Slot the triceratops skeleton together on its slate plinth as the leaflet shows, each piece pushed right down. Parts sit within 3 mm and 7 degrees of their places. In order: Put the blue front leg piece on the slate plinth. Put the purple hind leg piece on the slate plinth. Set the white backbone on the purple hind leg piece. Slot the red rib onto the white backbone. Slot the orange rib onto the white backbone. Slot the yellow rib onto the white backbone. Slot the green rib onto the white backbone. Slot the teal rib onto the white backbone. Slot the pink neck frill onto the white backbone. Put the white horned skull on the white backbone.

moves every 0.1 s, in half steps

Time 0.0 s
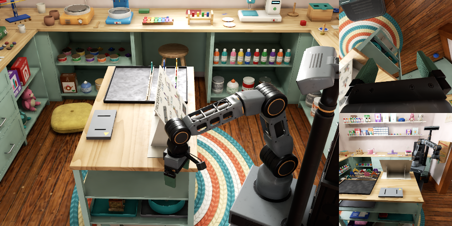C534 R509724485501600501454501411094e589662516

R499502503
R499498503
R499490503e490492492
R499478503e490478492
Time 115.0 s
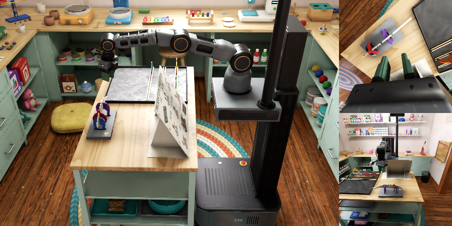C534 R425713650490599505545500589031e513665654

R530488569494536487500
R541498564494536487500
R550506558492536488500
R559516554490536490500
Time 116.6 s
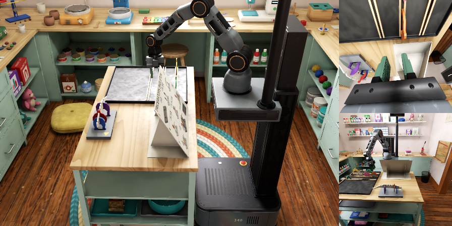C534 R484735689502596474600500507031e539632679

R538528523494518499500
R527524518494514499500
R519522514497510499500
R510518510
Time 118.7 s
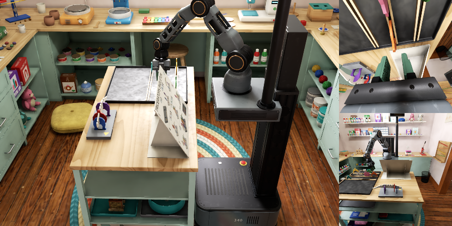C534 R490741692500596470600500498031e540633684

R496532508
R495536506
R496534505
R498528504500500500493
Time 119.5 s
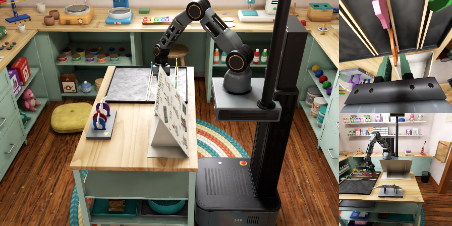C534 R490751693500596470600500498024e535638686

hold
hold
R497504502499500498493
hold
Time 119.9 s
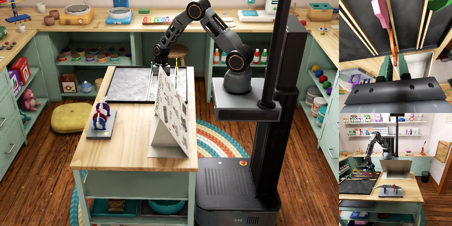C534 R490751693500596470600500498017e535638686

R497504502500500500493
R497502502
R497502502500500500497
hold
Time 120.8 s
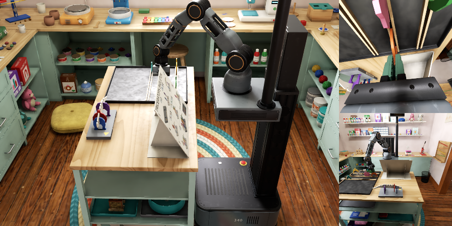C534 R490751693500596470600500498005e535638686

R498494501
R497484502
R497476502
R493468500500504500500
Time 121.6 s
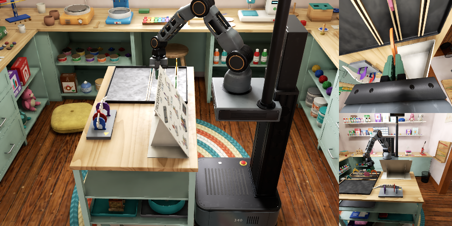C534 R485737691497595470600500490005e540632682

R440446476500522500500
R427450472500528500500
R417454467500532500500
R408460461498534501500
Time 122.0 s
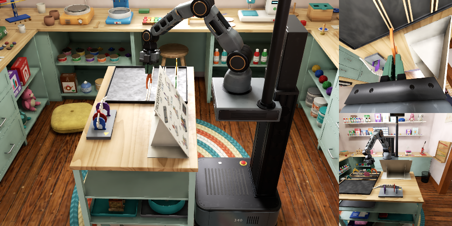C534 R470725685492596472596500471005e539631677

R404464459498536501500
R401466459498538501500
R401464459500540500500
R404466459500538500500
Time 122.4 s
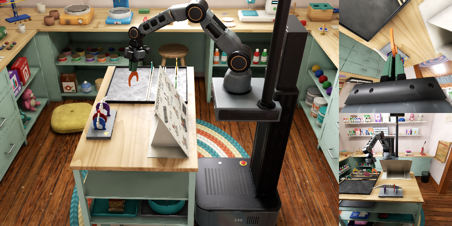C534 R453718677485596475586500449005e532636672

R404468459500538500500
R410476458498538501500
R415484451498540501500
R425494445501540502500
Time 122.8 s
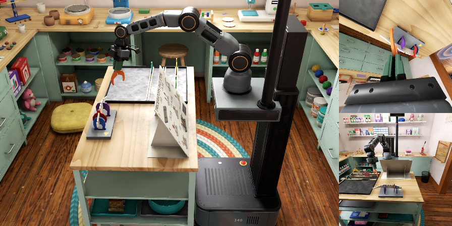C534 R431711666478596481565499424005e523646667

R435504441501538502500
R446516435500538500500
R455528431500538500500
R465538425500538500500
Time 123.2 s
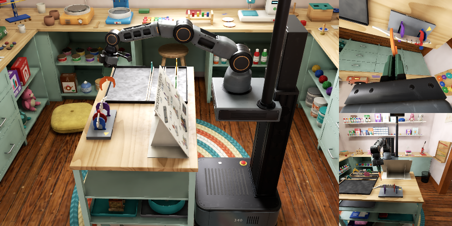C534 R420713651474596489541500409005e516657660

R473546419498536501500
R480552422498534501500
R484552431500532500500
R488548440500526500500
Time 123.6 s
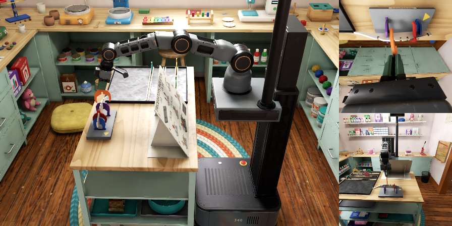C534 R417723635472596496517501401005e513666650

R489542449500522500500
R490534461500518500500
R490530471499514498500
R490524482498508501500
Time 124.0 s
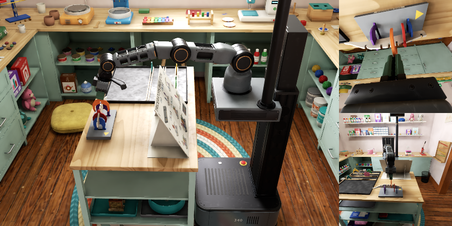C534 R416730625471596500503501400005e511676645

R492518491
R493510497
R494508499
R494506502
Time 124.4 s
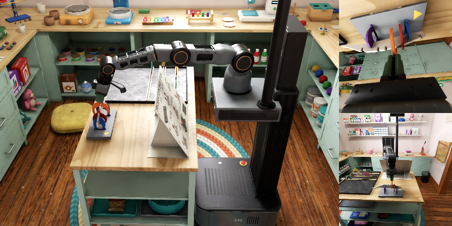C534 R415732624471596500501500400005e511677644

hold
hold
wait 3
R493502500
hold
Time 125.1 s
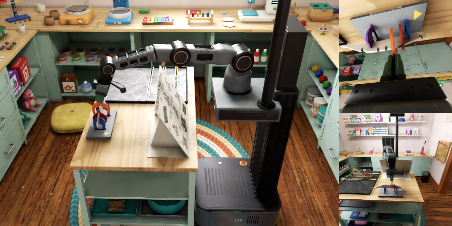C534 R415732624471596500502500400005e511678644

R493504500
hold
hold
R494504502499502498500
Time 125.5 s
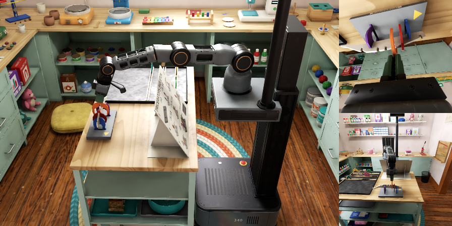C534 R415732624471596500502500400005e511678644

R491508501
R489512502
R488514504500502500500
R489510502
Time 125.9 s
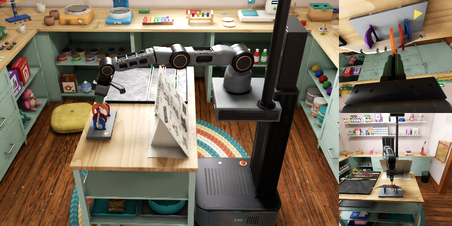C534 R415734624471596500500500400005e510682644

R489510502
hold
hold
hold
hold
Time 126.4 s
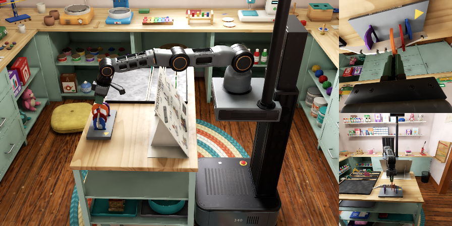C534 R414735625471596500500500400005e510684644

R491506501
R491508501
R491512501
R491516501
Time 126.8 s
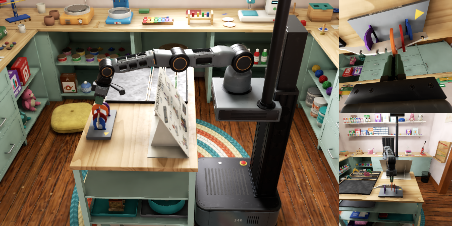C534 R414735625471596500500500400005e510686644

R491520501
R491524501
R493526500
R493524500
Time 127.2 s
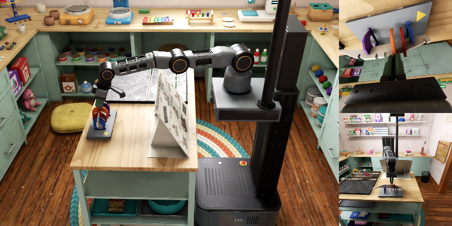C534 R414740625471596500500500400005e510688644

R491522501
R491520501
R491516501
R493510500
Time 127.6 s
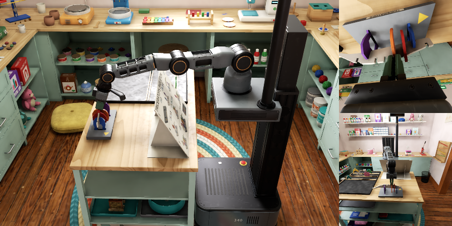C534 R414743625471596500500500400005e510690644

R493510500
hold
hold
R491508501502500499510
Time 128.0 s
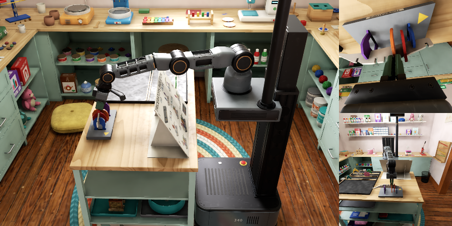C534 R414743625471596500500500400005e510689644

R491506501502500499508
R493504500
hold
hold
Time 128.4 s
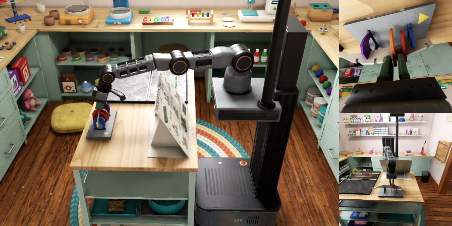C534 R414743625471596501500501400015e510689644

hold
hold
hold
hold
R491500501
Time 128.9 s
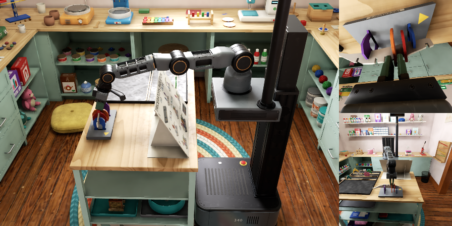C534 R414743625471596501500501400013e510689644

R491494501
R493486500
R493478500
R497472507499498498500
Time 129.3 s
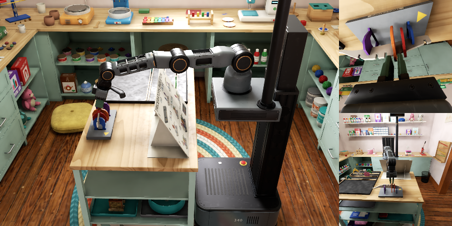C534 R414739625471596501500501400013e510687644

R503470515499496496517
R511470526499494496500
R518472536501490494500
R527472547500486493500
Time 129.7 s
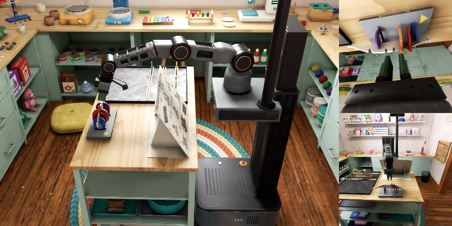C534 R418732631474597499506501400023e512672647

R536478555500482493500
R543486570502480492500
R549494578502476489500
R555502586503474486500
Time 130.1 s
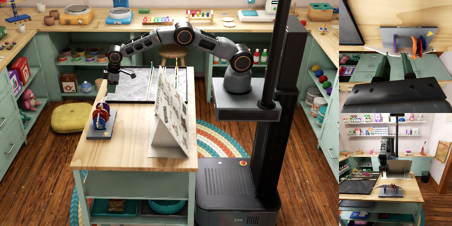C534 R429729645481598496522500403030e516656654

R559508593503472486500
R561508596504472488500
R560508594504472488500
R560508594506470488500
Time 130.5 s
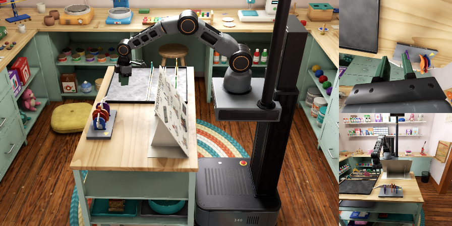C534 R441729663489599495540500408030e522647663

R560508597506470488500
R560508597506472488500
R560508597508472487500
R559508596509472489500
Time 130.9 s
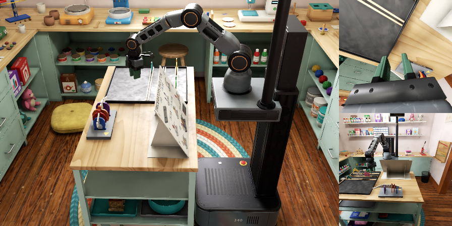C534 R456730686499600499561500421030e527641671

R560508597509472489500
R560508597509472489500
R561508599510472490500
R560508597509472492500
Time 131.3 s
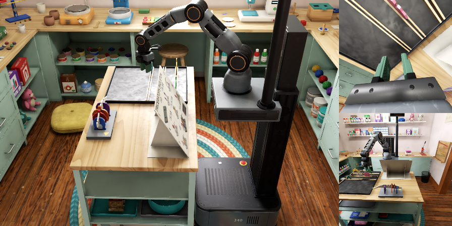C534 R470731706505600506576500435030e532638679

R558506598509472492500
R558506598512472492500
R558508598513470494500
R558506598513470494500
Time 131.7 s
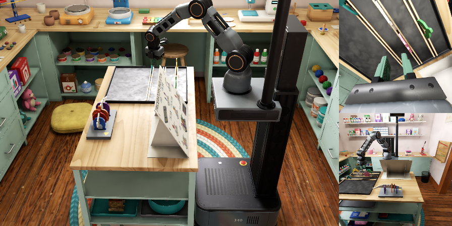C534 R482732724507599514587500451030e538636686

R558506598513472494500
R559506600513472494500
R558506598514472495500
R559506596512472496500
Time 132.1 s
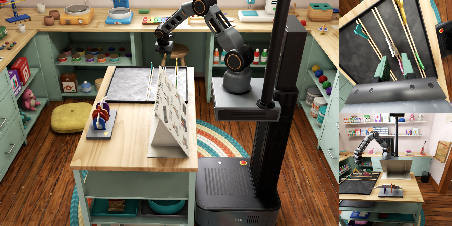C534 R495733744507597523596500470030e543635693

R555508591512474496500
R548510581512476496500
R543510570511478498500
R537508557509484499500
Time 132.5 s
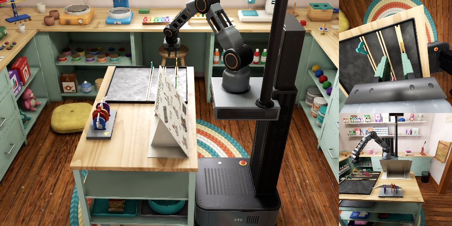C534 R506735764504595532600499490030e549635699

R532508546507486500500
R523510533506490501500
R514512527504492499500
R507512517
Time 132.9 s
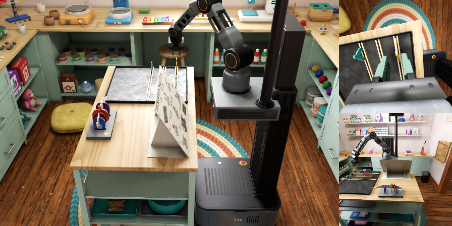C534 R511736770501593536600499497030e551636702

R501512509
hold
hold
hold
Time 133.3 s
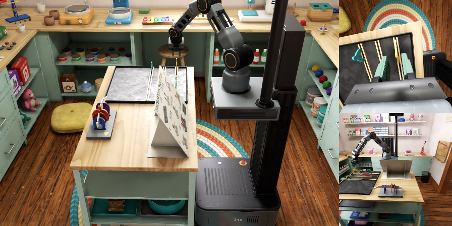C534 R511737771502593536600499497030e551636703

hold
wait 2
R503504501
hold
R503502501
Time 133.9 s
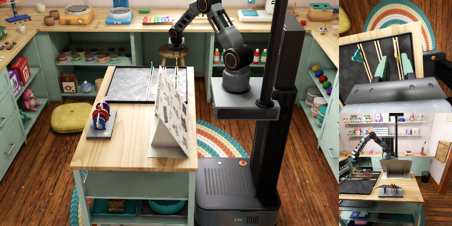C534 R512737771502593536600499497030e552636703

hold
hold
hold
R498506501
R498508501
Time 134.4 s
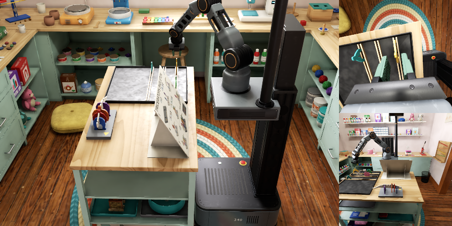C534 R512738771502593536600499497030e552636703

R498512501
R498516501
R499520503
R498518504499500503500
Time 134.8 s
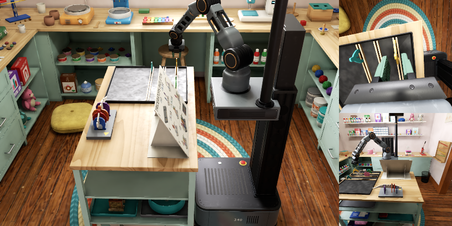C534 R512740771502593536600499497030e551637704

R499514503
R498510501
hold
hold
hold
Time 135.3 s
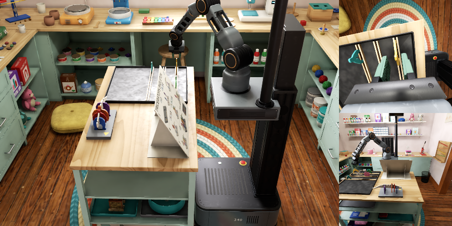C534 R512742771501593536600500497030e550638705

R500506500
R498512501
R498522501501498497500
R498526501
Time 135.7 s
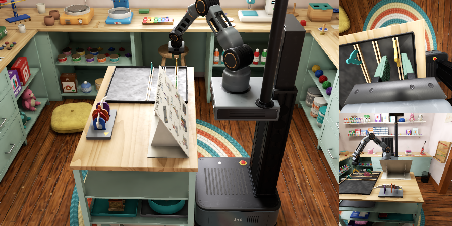C534 R512744771501593536600500498030e550639706

R498530501
R498526501500500500493
R500522500
R500514500500500500493
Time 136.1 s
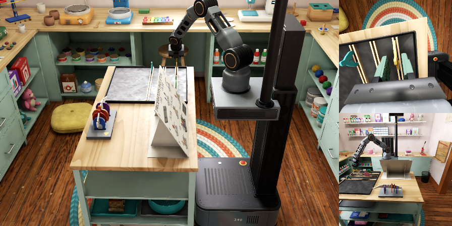C534 R511749771501593536600499498030e548642707

hold
hold
R498504501500500500493
hold
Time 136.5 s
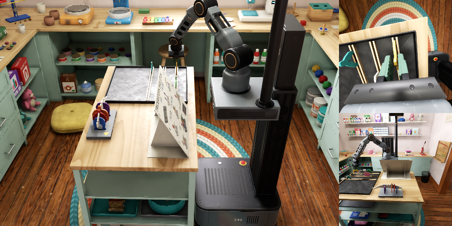C534 R511750771501593536600499498016e548643707

R500504500500500500494
hold
R500502500500500500497
hold
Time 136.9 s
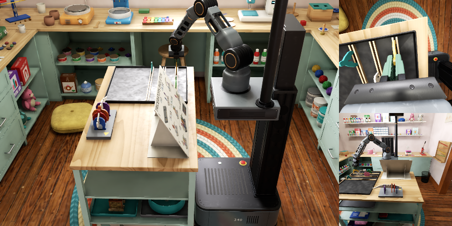C534 R511750771501593536600499498006e548643707

R498502501500500500497
hold
hold
R500500500
R500494500
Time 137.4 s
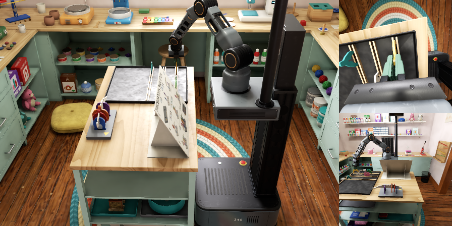C534 R511749771501593536600499498005e548643707

R498484501
R498474501
R495464496500498500500
R491458487500496500500
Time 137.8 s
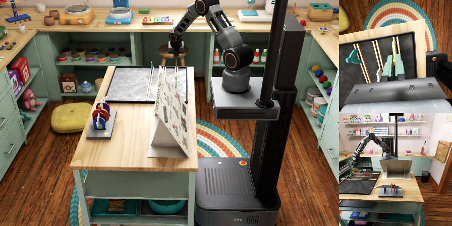C534 R511742771501593536600499499005e549639705

R484452477500494500500
R477450467500490500500
R468446457500486500500
R461444447497482499500
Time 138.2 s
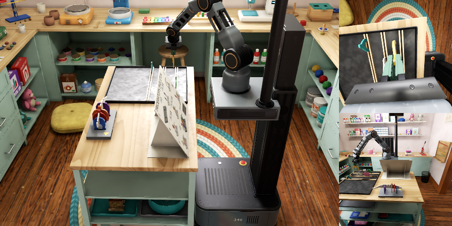C534 R505731763498593536600500508005e551632698

R454448437497478499500
R450454428500476500500
R446460421500474500500
R440462417500472500500
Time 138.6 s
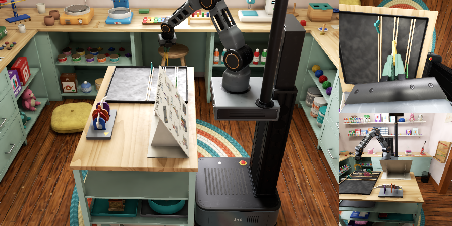C534 R496721749492593535597499523005e553626687

R438464417500472500500
R437464415497472499500
R438464417497472499500
R438466417498472501500
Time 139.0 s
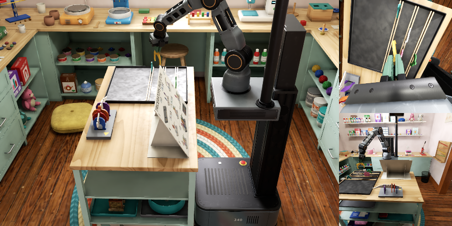C534 R482711728484593533589499545005e553623679

R436468418500472500500
R435470416499472498500
R433476417497470499500
R431484421498470501500
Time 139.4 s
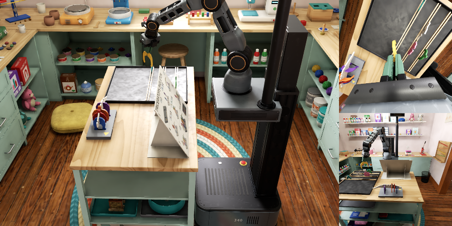C534 R469704708478593528577499564005e551622673

R429492422498472501500
R433496420498472501500
R435502413500470500500
R437508412500470500500
